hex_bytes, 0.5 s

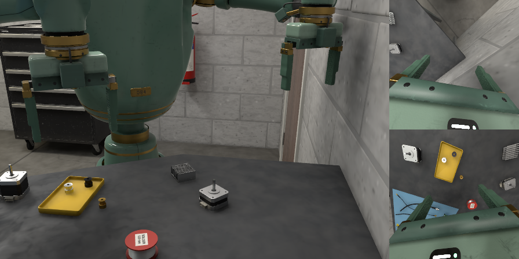R -196 202 560, 0 100 0, 91 0 42, 110. L 244 166 757, 0 100 0, 91 0 42, 110. Camera 358, 0 34 94, 100 0 0

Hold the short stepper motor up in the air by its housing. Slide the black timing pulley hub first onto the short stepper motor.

850807821801804867A6B7C974784A87978A8F2671
